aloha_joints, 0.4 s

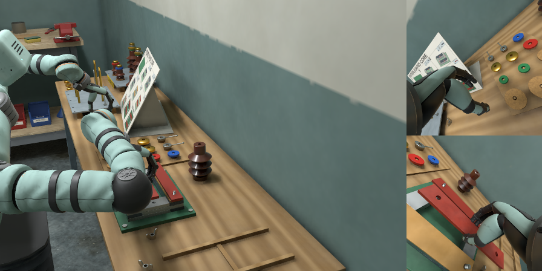R joints 95 54 -60 131 101 -126 136, 484 -80 902, 3 0 -100, 100 0 3, 28, tips 12 18 104, 17 58 105, 3 58 105. L joints 121 118 -92 136 -127 83 -141, 453 365 951, 0 0 -100, -97 -25 0, 53, tips 13 -7 104, 17 -72 105, 3 -72 105. Torso joints 124. Base. Camera 250 -1147 1493, 34 85 -40, 93 -37 -2
[2.105, 2.058, -1.598, 2.376, -2.215, 1.450, -2.466, 0.65, 0.013, -0.007, 0.104, 0.017, -0.072, 0.105, 0.003, -0.072, 0.105, 1.653, 0.942, -1.041, 2.288, 1.768, -2.193, 2.370, 0.34, 0.012, 0.018, 0.104, 0.017, 0.058, 0.105, 0.003, 0.058, 0.105, 0.124, 0.000, 0.000, 0.000]

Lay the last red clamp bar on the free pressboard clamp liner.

[2.108, 2.059, -1.595, 2.377, -2.213, 1.454, -2.468, 0.66, 0.013, -0.006, 0.104, 0.017, -0.072, 0.105, 0.003, -0.072, 0.105, 1.705, 0.817, -1.138, 2.287, 1.775, -2.252, 2.541, 0.16, 0.013, 0.042, 0.096, 0.017, 0.042, 0.100, 0.003, 0.050, 0.102, 0.123, 0.000, 0.000, 0.000]
